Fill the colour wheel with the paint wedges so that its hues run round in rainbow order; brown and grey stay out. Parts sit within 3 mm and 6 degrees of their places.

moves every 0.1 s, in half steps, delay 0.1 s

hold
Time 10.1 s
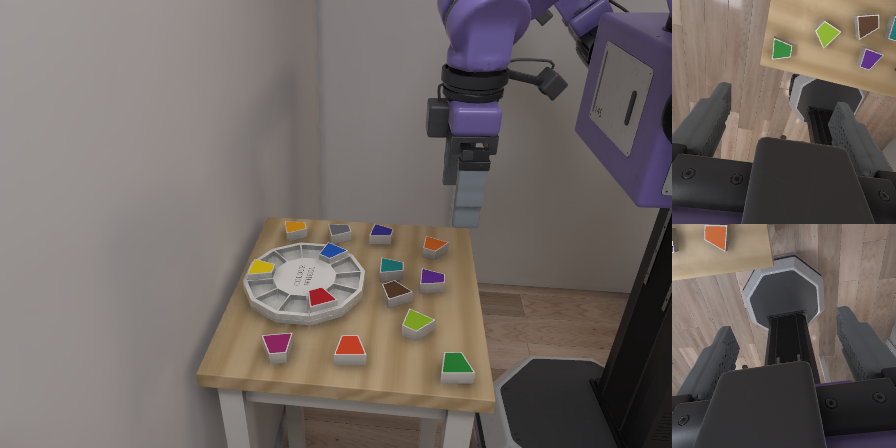C531 R567580501500600500506500600094e599519578 L537579395500600500506500600094e604504440

Le504496491
Le511488477
Le517484464
hold
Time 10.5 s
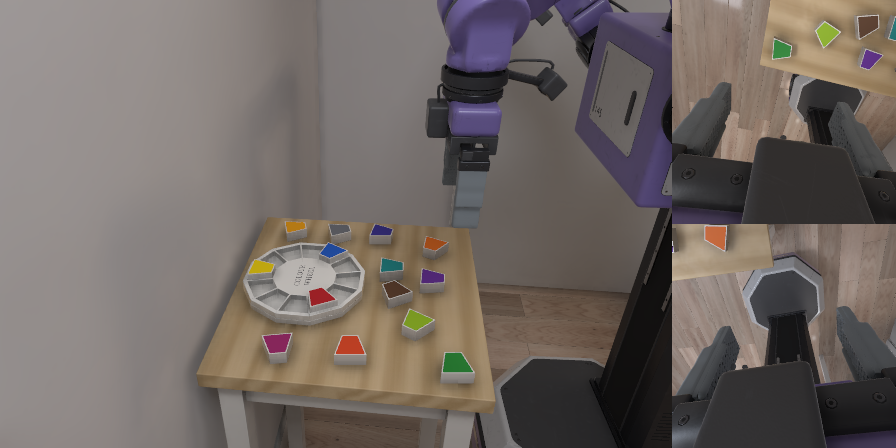C531 R567580501500600500506500600094e599519578 L537580395500600500506500600094e606503437

hold
hold
hold
B500500498
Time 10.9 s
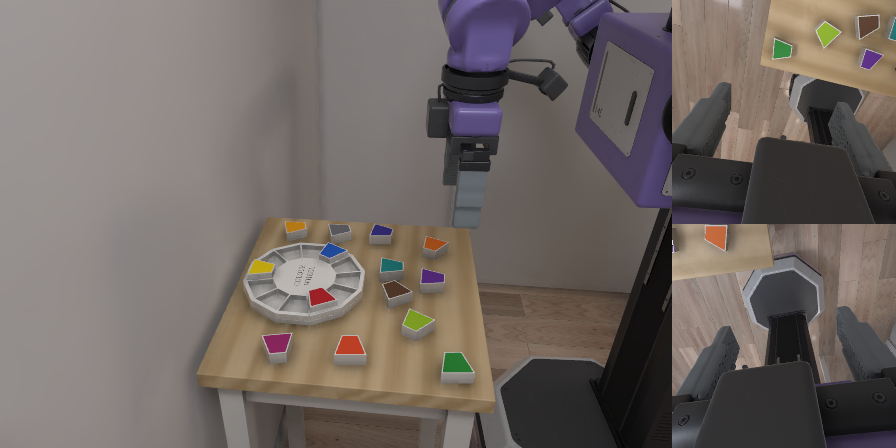C531 R567580501500600500506500600094e599519578 L537579395500600500506500600094e607502436

B500500488
B500500471
R501500503 B500500452
L500498506 B500500438
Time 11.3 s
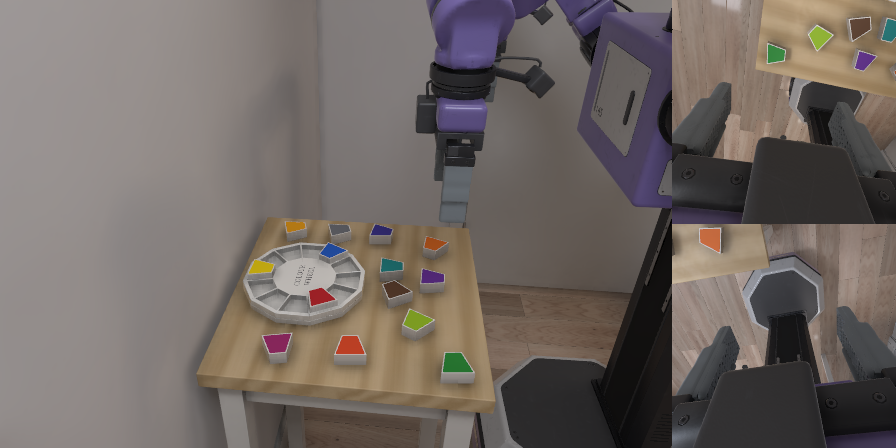C531 R568580506500600500512500599094e606519582 L531580402500600500512500599094e604502439

B500500430
L498498506 B500500428
B500500433
B500500442
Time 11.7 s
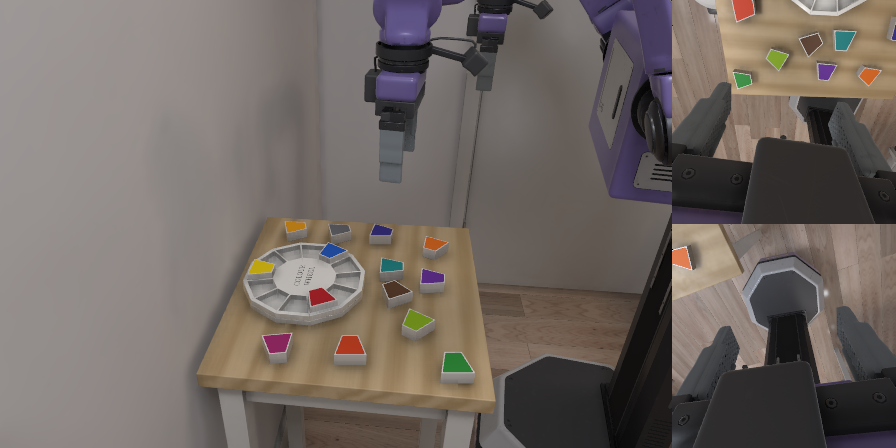C531 R575580523500600500531500595094e626519590 L518579429500600500531500595094e596502450

L500500498 B500500457
L500500496 B500500475
hold
R498500496 L500500492
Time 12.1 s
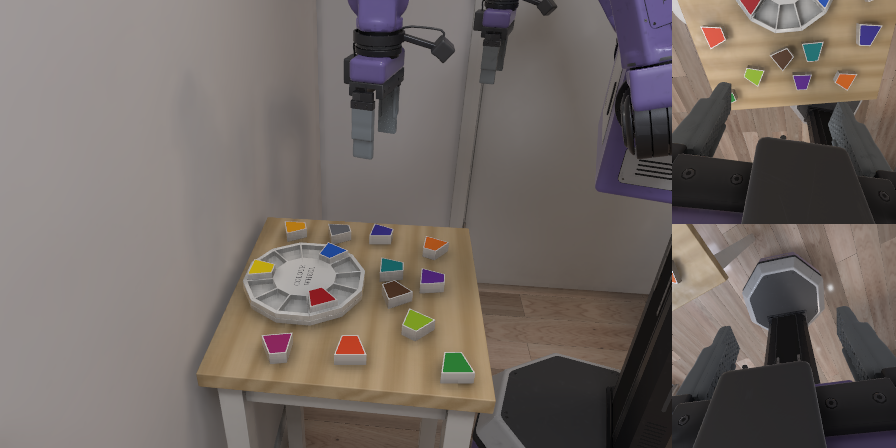C531 R579580530500600500539500592094e635519592 L514579440500600500539500592094e594502455

L500502494
hold
hold
hold
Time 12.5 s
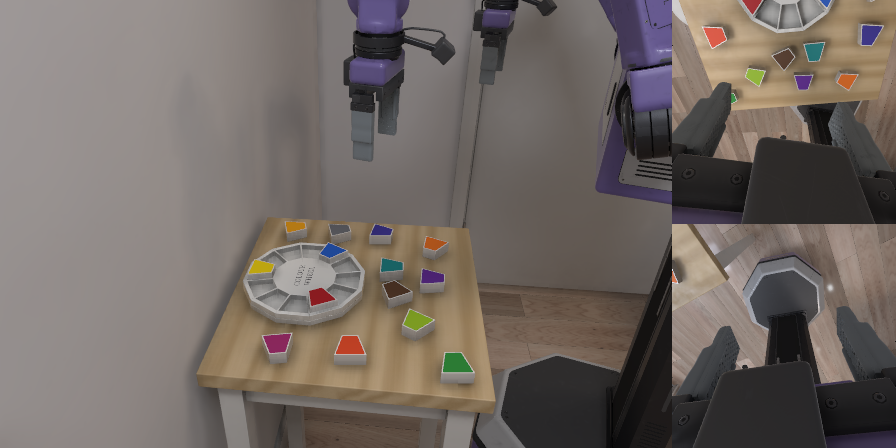C531 R578580529500600500539500592094e634519592 L514580439500600500539500592094e594502454

L504510494500502500464
L510524486500504500500
L519546475500506500500
L525564467500510500500
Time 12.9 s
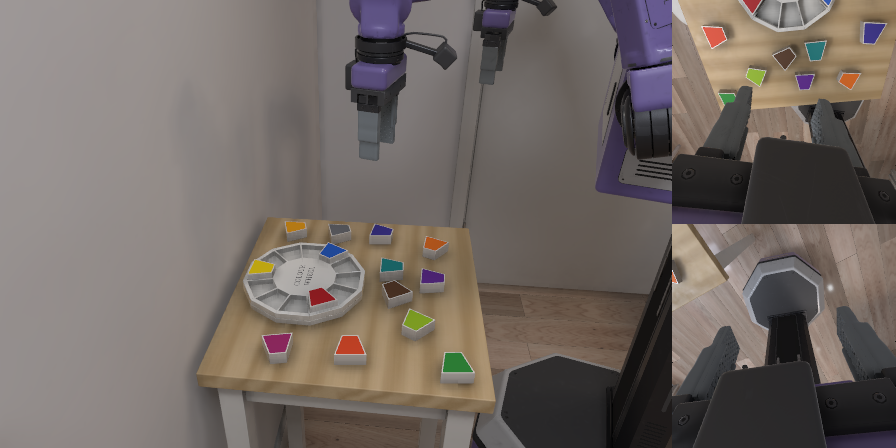C531 R578580529500600500539500592094e634519592 L516583437500600500540500591058e594502454

L531588459500512500500
L536604453500514500500
L538620449500514500500e465508483
L538628447500516500500
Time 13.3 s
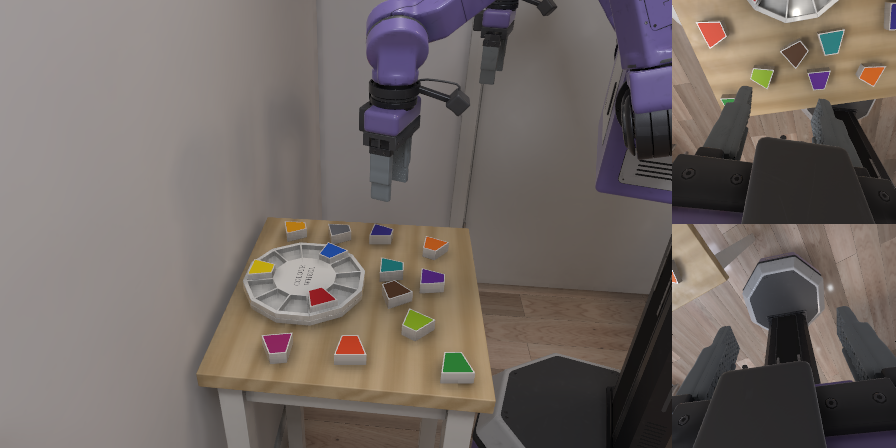C531 R578580529500600500539500592094e634519592 L521599430500600500547500588058e590502451

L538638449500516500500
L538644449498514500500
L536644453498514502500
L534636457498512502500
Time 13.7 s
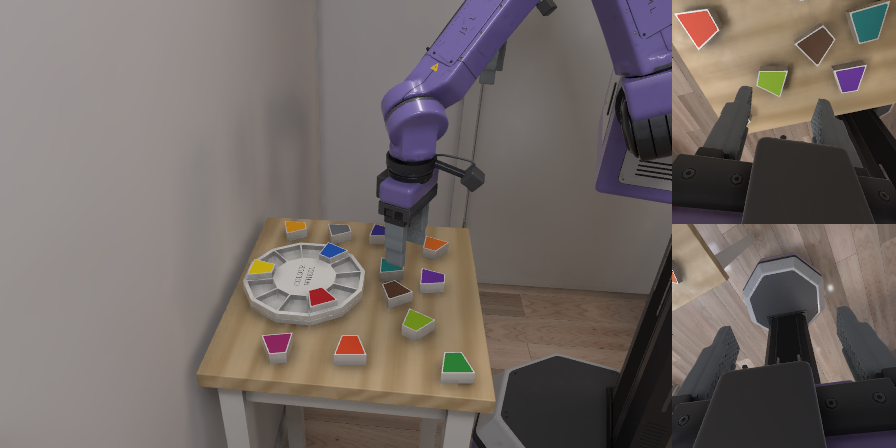C531 R578580529500600500539500592094e634519592 L528623422501600500555499584058e578506444

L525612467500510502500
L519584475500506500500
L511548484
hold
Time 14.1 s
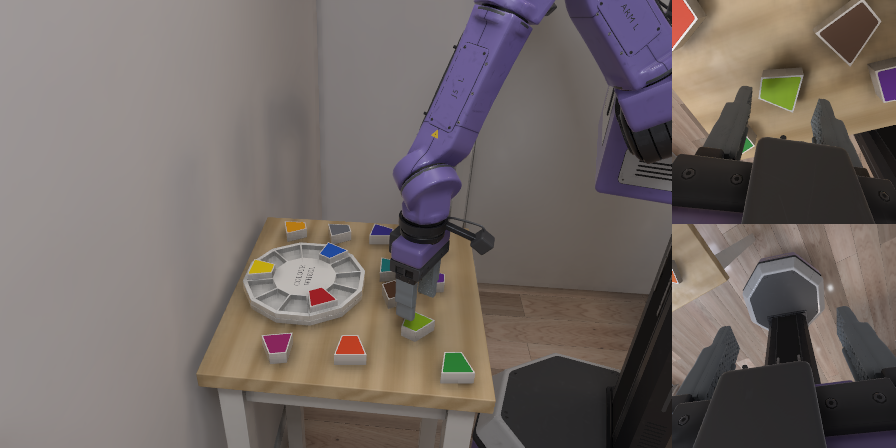C531 R578580529500600500539500592094e634519592 L531640417501600500559499581058e568512435

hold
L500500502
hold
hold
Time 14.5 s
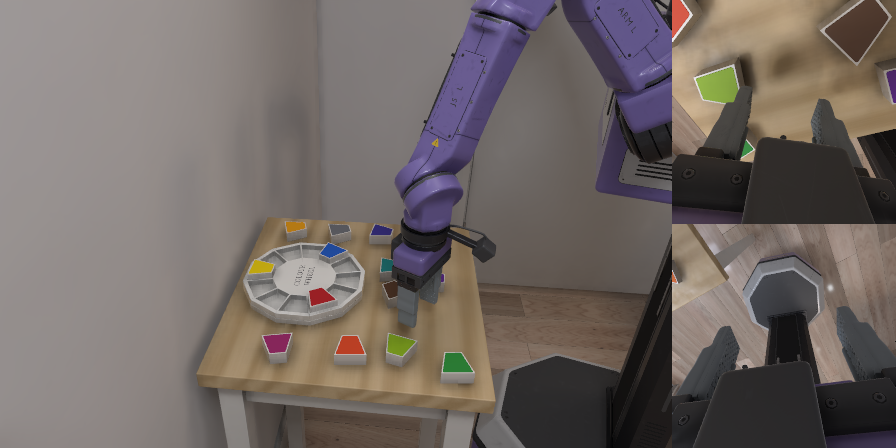C531 R578580529500600500539500592094e634519592 L531640417500600500559500581058e568512435

hold
hold
L485504473500488500500e488510498
L468508447500476500500
L455512424500464500500
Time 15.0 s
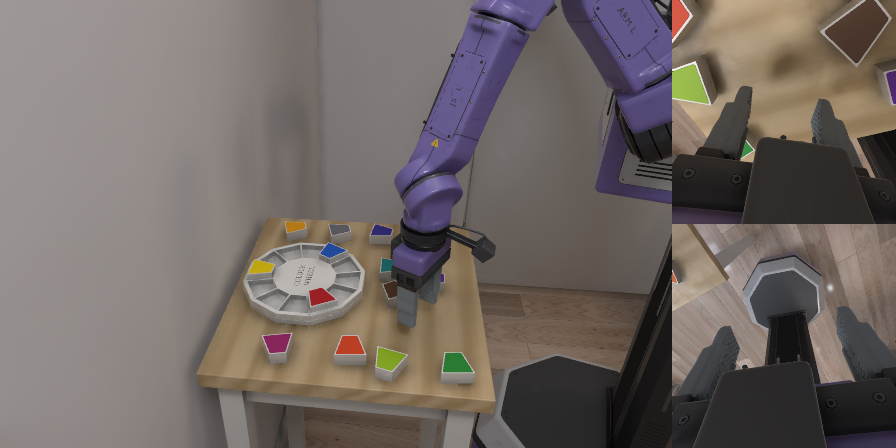C531 R578580530500600500539500592094e634519592 L530641415500600500556500583058e566514434

L455514424500464500500
L468516445500472500500
L485518471
L494520492
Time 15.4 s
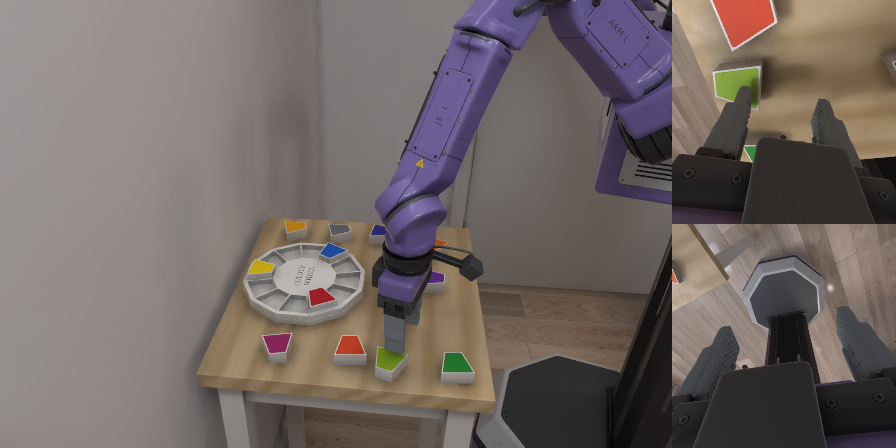C531 R578580529500600500539500592094e634519592 L523643403501600501540499592058e561519430

L500520500498500502500
L500518500
L500518502
hold
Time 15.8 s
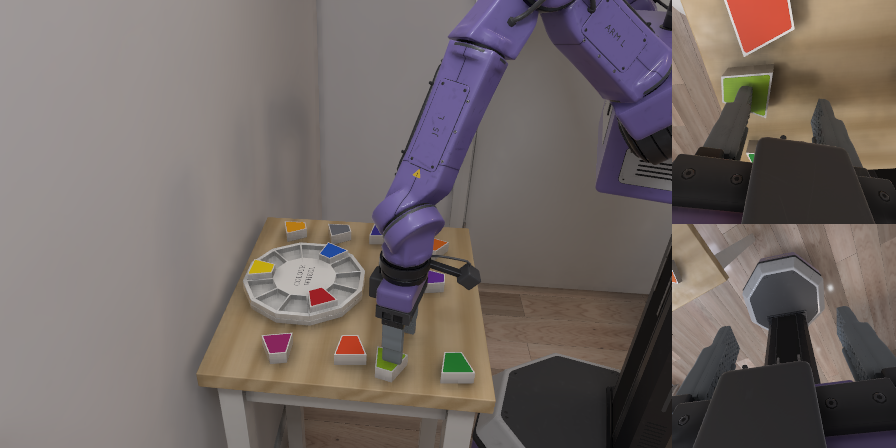C531 R579580530500600500539500592094e634519592 L523645403499600499539501592058e560520430

L500516502502500498470
hold
L502516500
hold
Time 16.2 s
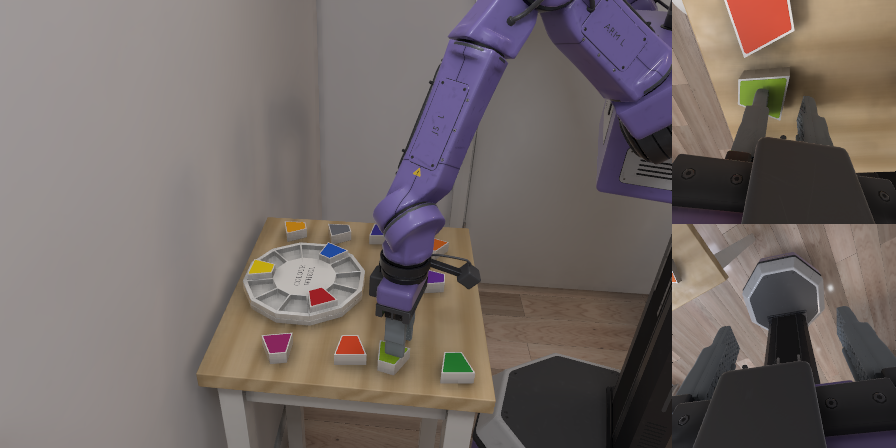C531 R579580530500600500539500592094e634519592 L523645403499600498539502592028e560520430

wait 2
L502500502
L502484500
L498474498
L494466492502500500530
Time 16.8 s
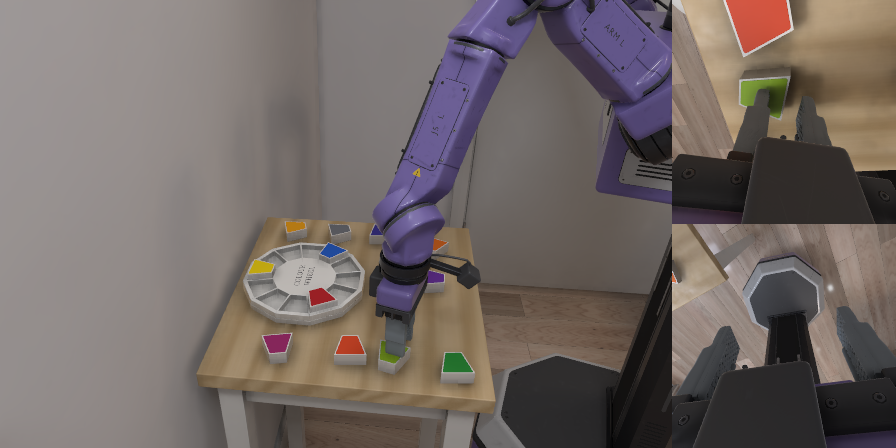C531 R578581529500600500539500592094e634519592 L523645403500600499539501592028e561519430

L490474488
L487486482
L485496481
L487500484
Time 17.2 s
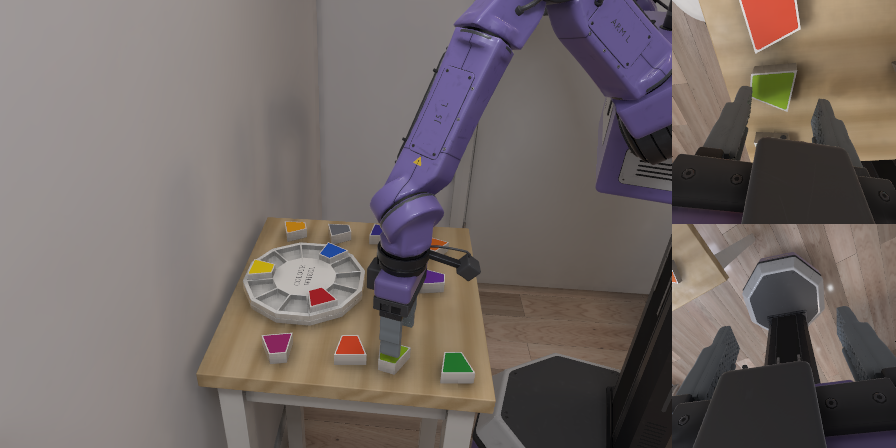C531 R579580530500600500539500592094e634519592 L521640401500600500539500592058e562518429

L492500490
hold
hold
hold
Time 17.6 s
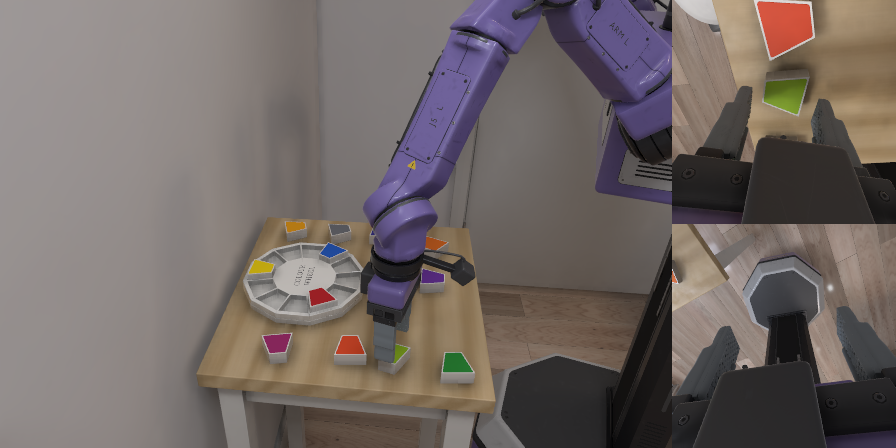C531 R578580529500600500539500592094e634519592 L520640399500600500539500592058e561519428

hold
L500516500500498498500
L500530500
L502536500
L500530500
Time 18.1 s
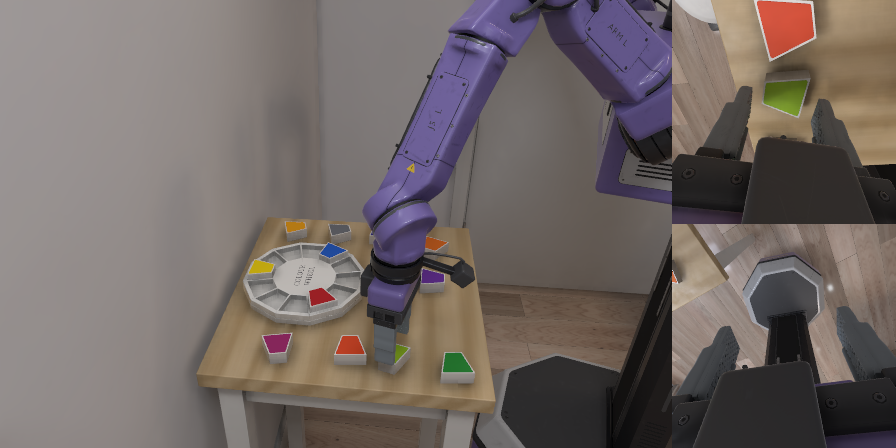C531 R578580529500600500539500592094e634519592 L520643399501600500538500593058e559521428

L500522500
L500516500
hold
hold
